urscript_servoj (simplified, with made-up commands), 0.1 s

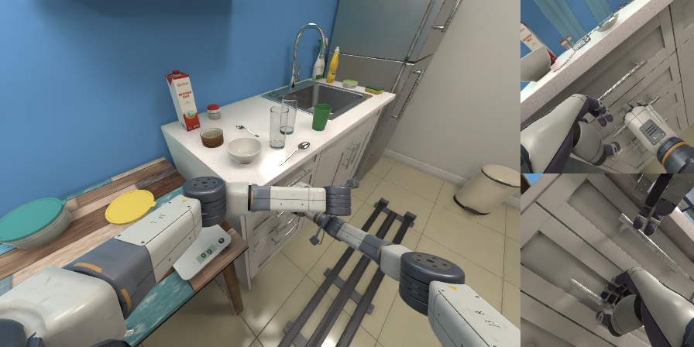R joints 54 14 -97 38 -144 -41 -147, 681 4 35, 43 62 -65, 36 54 76, 21, tips 15 28 124, 22 64 125, 4 64 125, -12 65 121, -27 67 109. L joints 70 0 -88 78 26 -108 118, 594 -33 166, 19 5 -98, -70 -69 -18, 35, tips 15 -22 124, 24 -72 125, 6 -72 126, -10 -40 66, -21 -39 59. Torso joints 595. Base. Head 12 41. Camera 132 18 693, 74 16 -66, 21 -98 0
right: servoj([0.9484, 0.2511, -1.6923, 0.6592, -2.5155, -0.7145, -2.5681])
right: rq_move(200)
right: set_thumb([0.015, 0.028, 0.124])
right: set_index([0.022, 0.064, 0.125])
right: set_middle([0.004, 0.064, 0.125])
right: set_ring([-0.012, 0.065, 0.121])
right: set_little([-0.027, 0.067, 0.109])
left: servoj([1.2191, -0.0029, -1.5387, 1.3604, 0.4590, -1.8773, 2.0587])
left: rq_move(161)
left: set_thumb([0.015, -0.022, 0.124])
left: set_index([0.024, -0.072, 0.125])
left: set_middle([0.006, -0.072, 0.126])
left: set_ring([-0.010, -0.040, 0.066])
left: set_little([-0.021, -0.039, 0.059])
set_torso([0.595])
set_base([0.000, 0.000, 0.0000])
set_head([0.2092, 0.7148])

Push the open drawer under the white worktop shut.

right: servoj([0.9479, 0.2527, -1.6927, 0.6606, -2.5158, -0.7136, -2.5681])
right: rq_move(192)
right: set_thumb([0.015, 0.027, 0.124])
right: set_index([0.022, 0.066, 0.125])
right: set_middle([0.004, 0.066, 0.125])
right: set_ring([-0.012, 0.066, 0.121])
right: set_little([-0.027, 0.069, 0.109])
left: rq_move(160)
left: set_thumb([0.015, -0.021, 0.124])
left: set_middle([0.006, -0.073, 0.126])
left: set_little([-0.022, -0.039, 0.058])
